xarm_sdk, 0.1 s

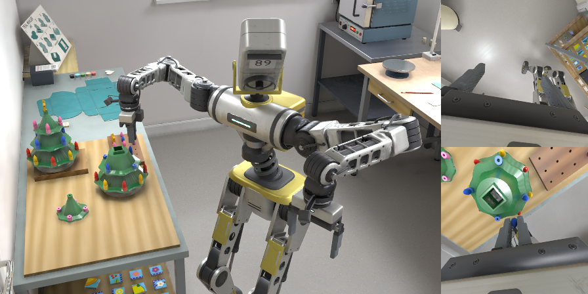R 225 -413 1006, 0 -1 -100, -83 -55 1, 12. L 359 435 1105, 0 0 -100, 0 -100 0, 110. Base. Camera 1221 917 1942, -64 -58 -51, -67 74 0
right.set_servo_cartesian([225.0, -413.1, 1005.6, 179.6, -0.3, -56.3])
right.set_gripper_position(95)
left.set_servo_cartesian([358.7, 434.8, 1105.4, -180.0, 0.0, 0.0])
left.set_gripper_position(850)
base.move(0.0, 0.0, 0.0)

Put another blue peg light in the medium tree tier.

right.set_servo_cartesian([251.4, -379.8, 996.2, 180.2, -0.2, -62.0])
right.set_gripper_position(0)
left.set_servo_cartesian([358.9, 434.9, 1105.4, -180.0, 0.0, 0.0])
